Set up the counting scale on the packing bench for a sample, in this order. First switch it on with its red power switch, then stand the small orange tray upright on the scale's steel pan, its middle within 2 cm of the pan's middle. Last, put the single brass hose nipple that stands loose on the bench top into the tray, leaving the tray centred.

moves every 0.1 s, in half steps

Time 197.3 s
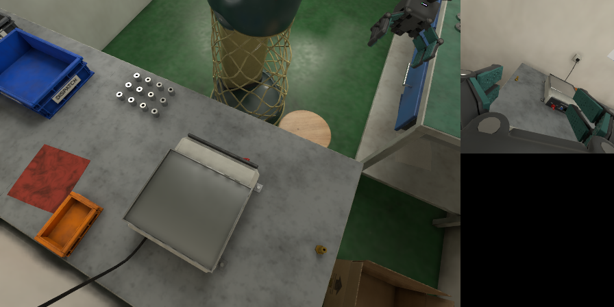C566 R604599360456519412410482541112e546500411

R500500500500500500489
R485512494506502499500
R460528483516506496475
R436544473524508495500
R424554469527510493481
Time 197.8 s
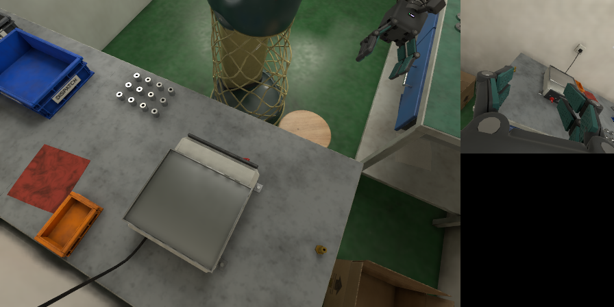C566 R596604357454529416412480542086e539500404

R421558467529510492500
R421558467529510492481
R421558465531512492500
R421558467532512494482
R420558467532512494500
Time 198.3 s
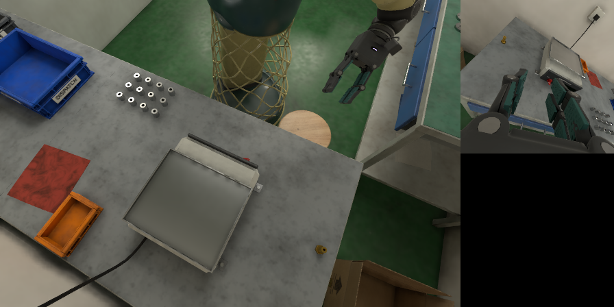C566 R572622346448555435415472544042e517506385

R421558467531510492482
R421556467529512492500
R421556467529512492495
R423556467531510492500e402546453
R424556469531510492500e402550457
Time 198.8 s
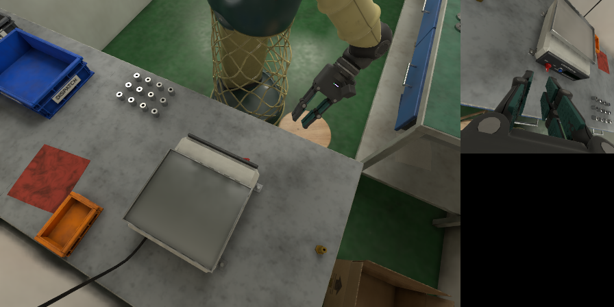C566 R550638337447574460417464544025e492516371

R421556467529510492500e407552463
R423556467529510492500e412552468
R432550472526510495500e424548475
R443540477522508495500
R464526486514504496500
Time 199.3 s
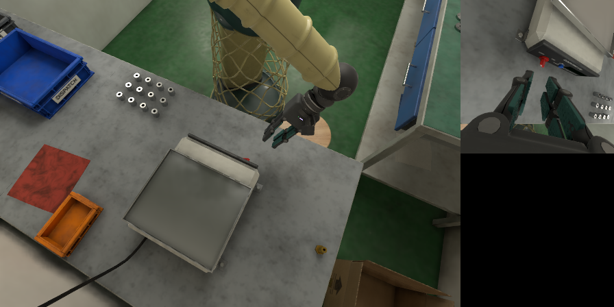C566 R532652329448584484419458541025e470530363

R487508493
R500500500
hold
hold
R492514497502500504500
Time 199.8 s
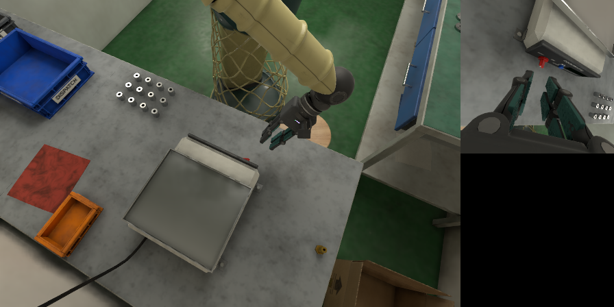C566 R531653328448584484419458541025e468531362

R479536490505500511500
R468556484510500517500
R459566481511502521500
R456562485510500519500
R462550488508500515500
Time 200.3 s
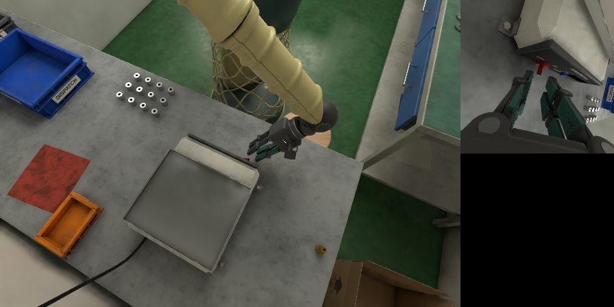C566 R521668324435576492428442537025e474540357

R471532493
R481522496
R486512498
R492508499
R496504500
